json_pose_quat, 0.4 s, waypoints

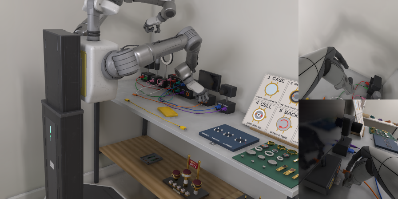R 722 -156 30, 38 0 -93, 0 -100 0, 0, tips 18 40 122, 21 61 124, 7 49 67, -11 47 59. L 648 279 396, 40 42 -81, 72 -70 0, 16, tips 16 -28 123, 18 -74 124, 7 -47 80, -11 -43 71. Base. Camera -717 -1392 655, 60 73 -32, 78 -62 6
{"right": {"position": [0.722, -0.156, 0.030], "rotation": [0.000, -0.982, 0.002, -0.191], "gripper": 0.000, "thumb": [0.018, 0.040, 0.122], "index": [0.021, 0.061, 0.124], "middle": [0.007, 0.049, 0.067], "ring": [-0.011, 0.047, 0.059]}, "left": {"position": [0.648, 0.279, 0.396], "rotation": [0.118, -0.877, -0.371, -0.281], "gripper": 0.016, "thumb": [0.016, -0.028, 0.123], "index": [0.018, -0.074, 0.124], "middle": [0.007, -0.047, 0.080], "ring": [-0.011, -0.043, 0.071]}, "base": [0.000, 0.000, 0.000]}

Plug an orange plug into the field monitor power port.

{"right": {"position": [0.729, -0.157, 0.029], "rotation": [0.000, -0.982, 0.002, -0.189], "thumb": [0.021, 0.057, 0.114], "index": [0.022, 0.046, 0.115], "ring": [-0.011, 0.047, 0.060]}, "left": {"thumb": [0.017, -0.028, 0.123], "index": [0.018, -0.073, 0.124], "ring": [-0.011, -0.044, 0.071]}}
